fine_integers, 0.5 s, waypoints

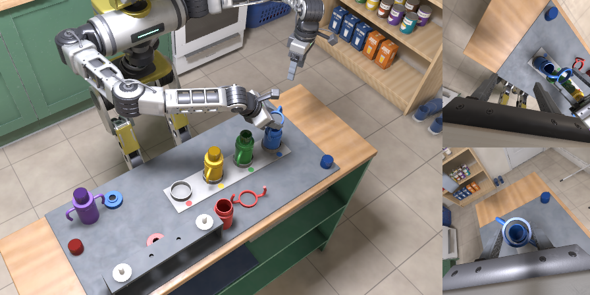R 522 201 180, 11 70 -71, 97 -24 -9, 57. L 441 350 246, 6 -11 -99, 43 -89 12, 76. Base. Camera 1141 -494 1185, -48 38 -79, 58 81 4
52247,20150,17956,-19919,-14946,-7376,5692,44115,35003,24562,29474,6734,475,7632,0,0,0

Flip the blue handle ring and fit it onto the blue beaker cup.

51098,22302,14600,-23446,-15683,-5551,4699,42950,36080,23110,30597,6850,-11,7632,-5,-2,2
